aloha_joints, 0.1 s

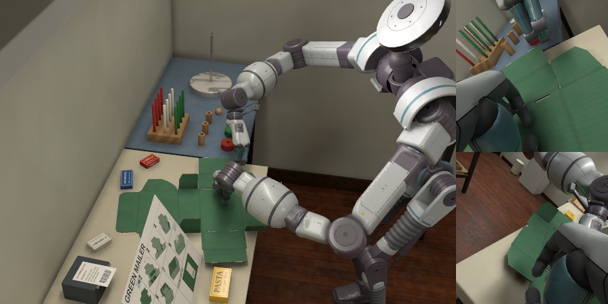R joints 74 59 -64 107 101 -55 -56, 613 -176 852, 6 11 -99, 2 99 11, 8, tips 24 38 133, 26 79 135, 8 54 92. L joints 71 29 -58 90 77 -62 -42, 711 -23 801, 6 -7 -100, -10 99 -8, 6, tips 23 -39 131, 27 -77 134, 9 -54 88. Torso joints 466. Base. Camera 1009 1578 2243, -16 -79 -60, -99 17 3
[1.244, 0.511, -1.010, 1.579, 1.337, -1.075, -0.730, 0.05, 0.023, -0.039, 0.131, 0.027, -0.077, 0.134, 0.009, -0.054, 0.088, 1.286, 1.022, -1.118, 1.872, 1.762, -0.966, -0.984, 0.07, 0.024, 0.038, 0.133, 0.026, 0.079, 0.135, 0.008, 0.054, 0.092, 0.466, 0.000, 0.000, 0.000]

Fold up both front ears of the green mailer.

[1.235, 0.508, -1.011, 1.570, 1.338, -1.066, -0.741, 0.05, 0.024, -0.039, 0.133, 0.027, -0.077, 0.135, 0.009, -0.054, 0.088, 1.287, 1.019, -1.119, 1.872, 1.757, -0.963, -0.977, 0.07, 0.024, 0.037, 0.133, 0.026, 0.079, 0.135, 0.008, 0.054, 0.093, 0.465, 0.000, 0.000, 0.000]
